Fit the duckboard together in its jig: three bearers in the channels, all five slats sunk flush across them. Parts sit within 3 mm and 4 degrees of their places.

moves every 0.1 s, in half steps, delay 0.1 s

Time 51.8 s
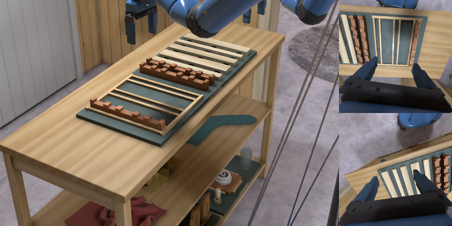C532 R577694720500600500438500422094e612658652 L476681650500600500438500422094e523639587

hold
B501500505
B505500518
B510500534
B514500548
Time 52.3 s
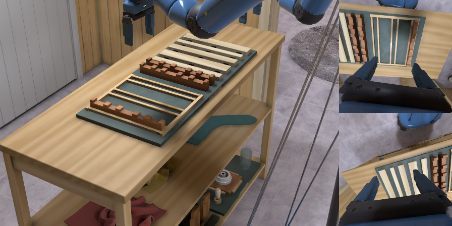C532 R570694720500600500441500420094e609658653 L472680645500600500441500419094e521639585

B517500559
B519500565
B519500567
B517500562
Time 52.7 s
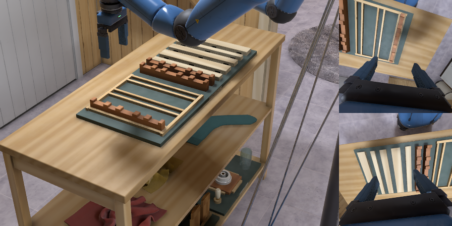C532 R536694715500600500456500410094e588658655 L453681623500600500456500410094e513639574

B515500554
B511500541
R504498500 B506500526
hold
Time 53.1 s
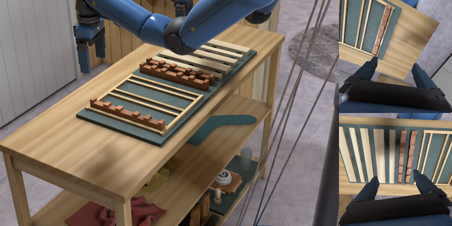C532 R510694705500600500470500405094e568658655 L441681603500600500470500405094e508639562

hold
hold
hold
hold
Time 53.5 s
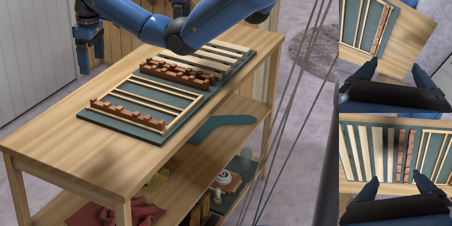C532 R509694705500600500471500404094e566658654 L441681602500600500471500404094e508639561

L498500498
hold
hold
hold
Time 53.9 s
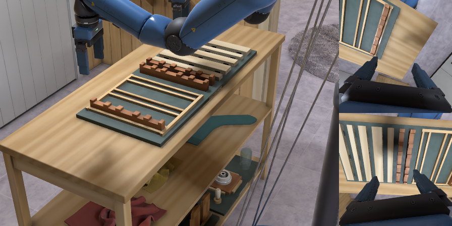C532 R509694705500600500471500404094e566658654 L441681602500600500471500404094e508639561

hold
R502504500 L502504500
R500518500e500518500 L500518500e500518500
R500534500e500536500 L498534500e500536500
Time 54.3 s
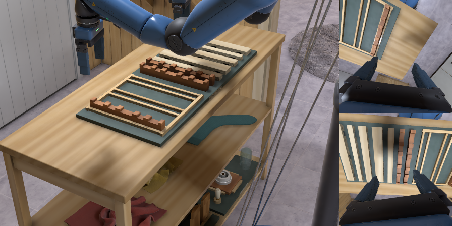C532 R509695705500600500471500404094e567658654 L441681602500600500471500404094e508639561

R500546500e500544500 L498546500e500544500
R498550500e502542498 L500550500e502544500
R500548500e502542498 L502548500e502542498
R502540500e500540500 L502540500e500540500
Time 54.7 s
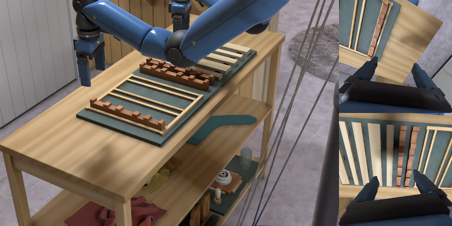C532 R509705705500600500471500404094e567666654 L441692602500600500471500404094e508647561

R502538500e500540500 L500538500e500540500
R500538498e500540500 L500538500e500540500
R500538498e500540500 L500538498e500540500
R500536500e500540500 L500536498e500540500
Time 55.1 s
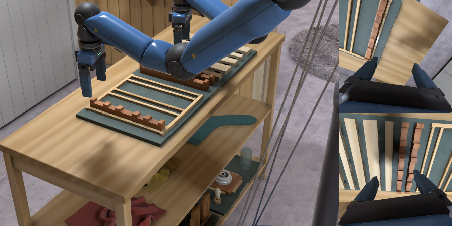C532 R509714705500600500471500404094e567675654 L441701602500600500471500404094e508656561

R500528500e498540502 L500528500e498538500
R500512500e498524502 L500512500e498524502
hold
hold
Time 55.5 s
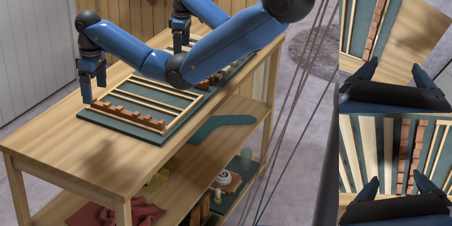C532 R509719705500600500471500404094e566683654 L441705602500600500471500404094e508664561

hold
L502502500
R500502498500500500460
R491516482500508500460
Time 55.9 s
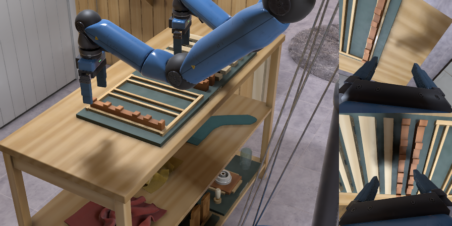C532 R509719705500600500471500404094e566683654 L441706602500600500471500404094e508664561

R478534459500520500460
R471544444500526500500
R468546440500526500500
R475538451500522500460
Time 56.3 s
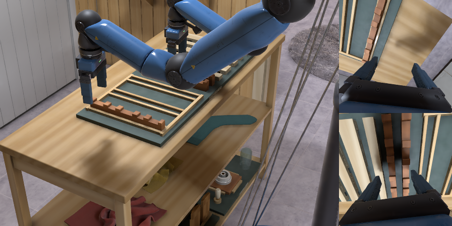C532 R504726696500600500457500410074e567684650 L441706602500600500471500404094e508664561

R484524469500514502469
R493510486500506502500
R498504496
hold
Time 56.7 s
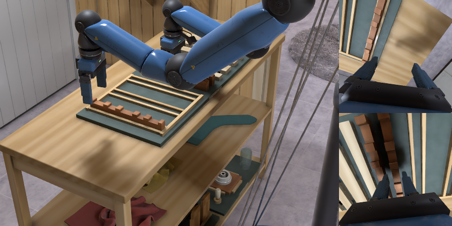C532 R501731690500600501449501414036e567685647 L441706602500600500471500404094e508664561

hold
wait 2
R502512500
R502524500498502500500
R502530500
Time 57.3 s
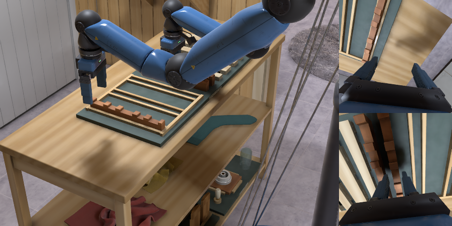C532 R501732690500600500449500414036e568685647 L441706602500600500471500404094e508664561

R500528500500500500500
R500522498
R500516498500500500464
hold
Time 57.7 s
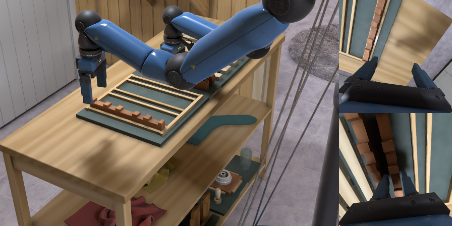C532 R501738690500600500448500414036e568685647 L441706602500600500471500404094e508664561

hold
hold
R502500500
hold
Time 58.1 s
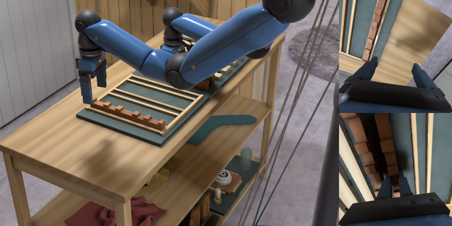C532 R501739690500600500448500415021e568685647 L441706602500600500471500404094e508664561

R502494500
R502470500
R500440500
R498428498500494500500
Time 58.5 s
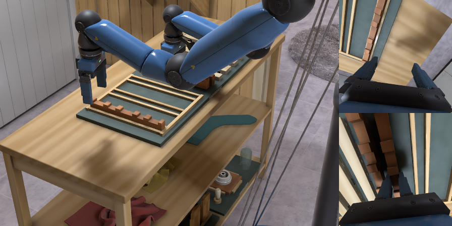C532 R501735690500600500448500415021e568685647 L441706602500600500471500404094e508664561

R496436494500486500500
R491460484500470500500
R487482477500450498500
R482494471500434498500
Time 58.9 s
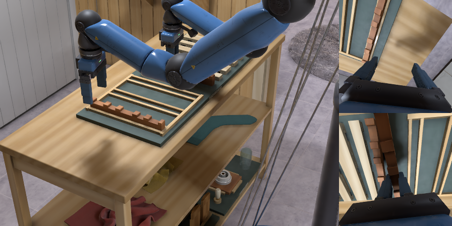C532 R500723687500600500464500407021e566685647 L441706602500600500471500404094e508664561

R480498467500426500500
R480500465500424500500
R480498465500424498500
R478498465500424498500
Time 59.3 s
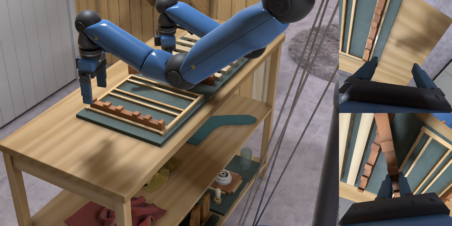C532 R495723680501600500519500402021e564684645 L441706602500600500471500404094e508664561

R478500465500422500500
R480500465500422500500
R480498465500424500500
R480498465500424500500
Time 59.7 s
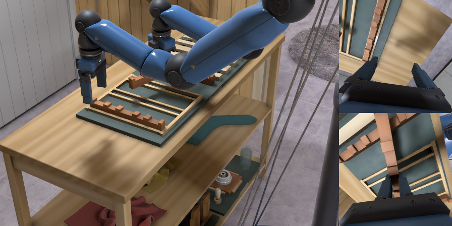C532 R491723672502600501571500429021e562684643 L441706602500600500471500404094e508664561

R480498467500422500500
R478498467502422500500
R478498465502424500500
R478498465500424500500
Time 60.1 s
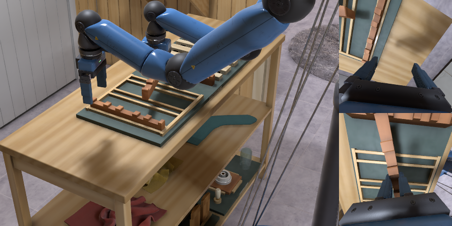C532 R486723665501600503598500481021e560683641 L441706602500600500471500404094e508664561

R478498465500422502500
R480498465500422502500
R480500465500424502500
R480498465500424502500
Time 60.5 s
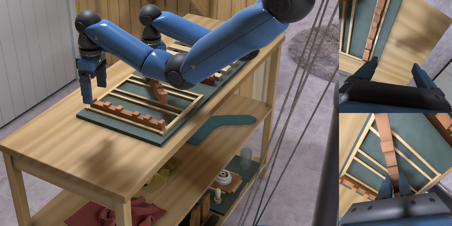C532 R481723657499600503592500539021e558683638 L441706602500600500471500404094e508664561

R480498467502428500500
R482502471502438500500
R487506479500452502500
R491514486498468502500
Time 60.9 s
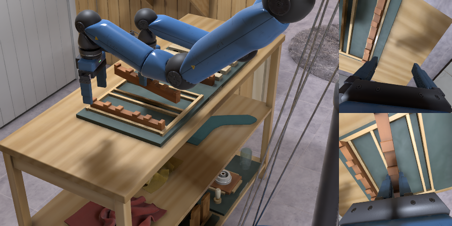C532 R477724651497600503562500579021e556682636 L441706602500600500471500404094e508664561

R496524492500482500500
R500528496
R500530500
R500526500
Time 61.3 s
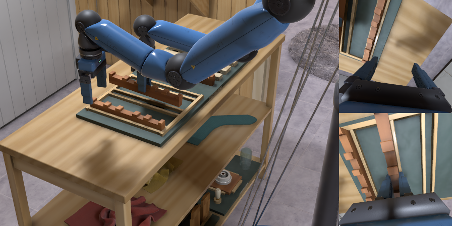C532 R476729649496600502552500586021e556682635 L441706602500600500471500404094e508664561

R502520500
R502512500
hold
R500498500500498500500
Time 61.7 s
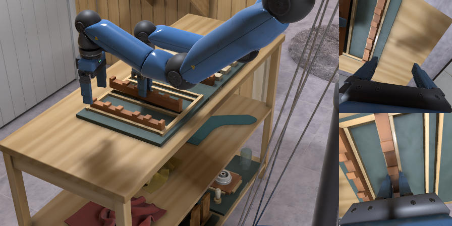C532 R476733649496600502552500585021e557683635 L441706602500600500471500404094e508664561

hold
hold
R502504498
R502510498
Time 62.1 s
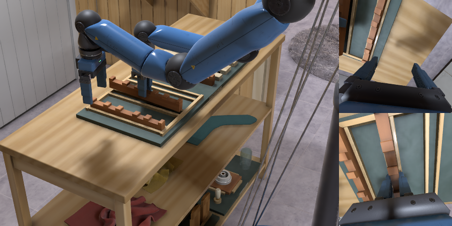C532 R476733649496600502551500586021e557683635 L441706602500600500471500404094e508664561

R502514498
R502512500
R504508498
R506504496
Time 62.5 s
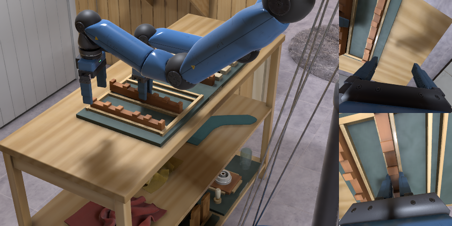C532 R477736649496600502551500586021e558683635 L441706602500600500471500404094e508664561

R506506498500500498500
R502512500498500496500
R500516500498500494500
R500512500498500496500
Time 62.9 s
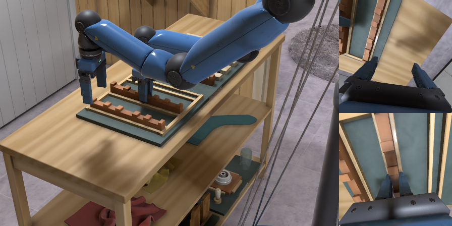C532 R477738649498600501551500586021e557683635 L441706602500600500471500404094e508664561

R500506500498500498500
hold
hold
hold
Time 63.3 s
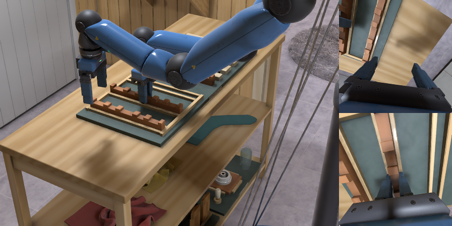C532 R477739649500600501551500586021e556682636 L441706602500600500471500404094e508664561

R500502500
R500502500500500500515
R500500500
hold
hold
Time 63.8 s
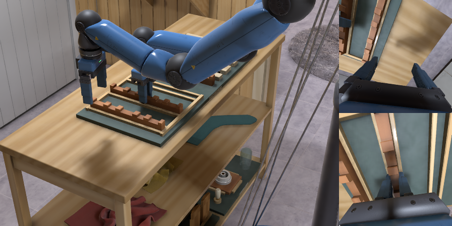C532 R477739649500600501551500586026e556682636 L441706602500600500471500404094e508664561

hold
hold
R502494500
R500470500
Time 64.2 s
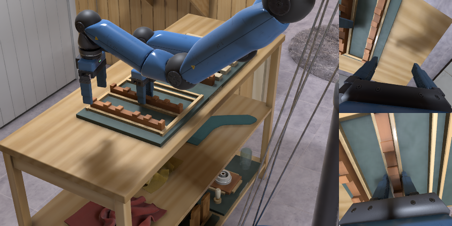C532 R477739649500600501551500586036e556682636 L441706602500600500471500404094e508664561

R500444502500502500500
R504436506500510500500
R509448512500524498500
R515470525500544498500
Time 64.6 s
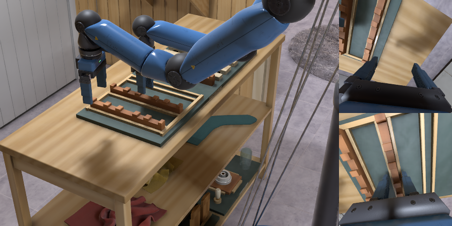C532 R477728650499600501556500583036e556682636 L441706602500600500471500404094e508664561

R522488535500562500500
R526498541500572500500
R527500543500576500500
R527500545500578500500
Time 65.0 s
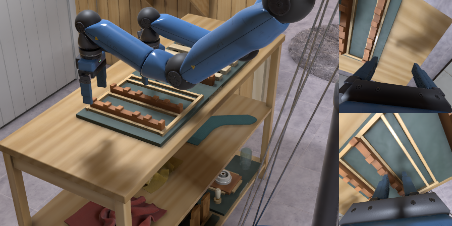C532 R482725657500600501588500547036e558683638 L441706602500600500471500404094e508664561

R527498543500578500500
R527498543500578500500
R527500543500576500500
R527500545500576498500
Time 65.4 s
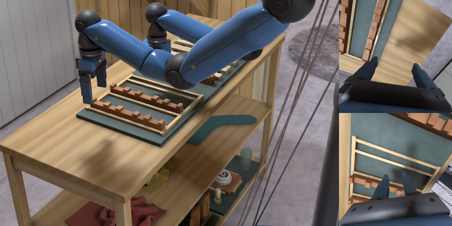C532 R488725667500600500599500490036e561684641 L441706602500600500471500404094e508664561

R527500545500578498500
R527498543500578500500
R527498543500578500500
R527498543500578500500
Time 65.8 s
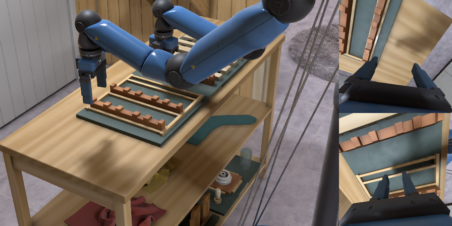C532 R493725677500600500577500436036e564684644 L441706602500600500471500404094e508664561

R527500543502578500500
R527500543502578500500
R527498545500576500500
R527498545500576500500
